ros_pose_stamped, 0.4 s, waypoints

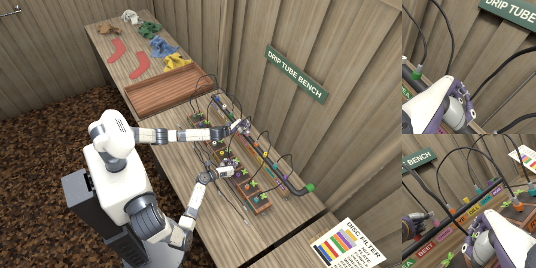R 605 18 927, 74 61 -29, 66 -74 12, 0, tips 20 37 104, 20 49 105, 7 43 65, -9 41 58, -21 41 53. L 782 97 1010, 72 -61 -34, -67 -74 -9, 0, tips 19 -38 104, 20 -50 106, 7 -43 66, -10 -41 58, -21 -40 53. Base. Camera 83 -585 2204, 28 53 -80, 88 -48 -1
right_pose: {position: {x: 0.6049, y: 0.0180, z: 0.9272}, orientation: {x: -0.738, y: -0.318, z: -0.571, w: 0.164}}
right_gripper: {position: 0.0000}
right_thumb: {thumb_x: 0.0197, thumb_y: 0.0373, thumb_z: 0.1039}
right_index: {index_x: 0.0198, index_y: 0.0492, index_z: 0.1054}
right_middle: {middle_x: 0.0070, middle_y: 0.0434, middle_z: 0.0649}
right_ring: {ring_x: -0.0095, ring_y: 0.0408, ring_z: 0.0580}
right_little: {little_x: -0.0214, little_y: 0.0409, little_z: 0.0529}
left_pose: {position: {x: 0.7820, y: 0.0969, z: 1.0096}, orientation: {x: 0.755, y: -0.319, z: 0.547, w: 0.171}}
left_gripper: {position: 0.0000}
left_thumb: {thumb_x: 0.0192, thumb_y: -0.0384, thumb_z: 0.1043}
left_index: {index_x: 0.0198, index_y: -0.0498, index_z: 0.1061}
left_middle: {middle_x: 0.0068, middle_y: -0.0435, middle_z: 0.0657}
left_ring: {ring_x: -0.0097, ring_y: -0.0406, ring_z: 0.0582}
left_little: {little_x: -0.0211, little_y: -0.0397, little_z: 0.0528}
base: {forward: 0.0000, left: 0.0000, turn_left: 0.000}

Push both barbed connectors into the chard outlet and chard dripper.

right_pose: {position: {x: 0.6126, y: 0.0143, z: 0.8999}, orientation: {x: -0.745, y: -0.318, z: -0.563, w: 0.161}}
right_thumb: {thumb_x: 0.0221, thumb_y: 0.0632, thumb_z: 0.0866}
right_index: {index_x: 0.0256, index_y: 0.0267, index_z: 0.0854}
right_middle: {middle_x: 0.0060, middle_y: 0.0447, middle_z: 0.0627}
right_ring: {ring_x: -0.0100, ring_y: 0.0416, ring_z: 0.0569}
right_little: {little_x: -0.0214, little_y: 0.0417, little_z: 0.0512}
left_pose: {position: {x: 0.7873, y: 0.0985, z: 0.9732}, orientation: {x: 0.765, y: -0.315, z: 0.535, w: 0.172}}
left_thumb: {thumb_x: 0.0219, thumb_y: -0.0635, thumb_z: 0.0862}
left_index: {index_x: 0.0257, index_y: -0.0256, index_z: 0.0846}
left_middle: {middle_x: 0.0068, middle_y: -0.0445, middle_z: 0.0632}
left_ring: {ring_x: -0.0106, ring_y: -0.0421, ring_z: 0.0561}
left_little: {little_x: -0.0213, little_y: -0.0411, little_z: 0.0512}
base: {forward: 0.0000, left: -0.0002, turn_left: 0.000}
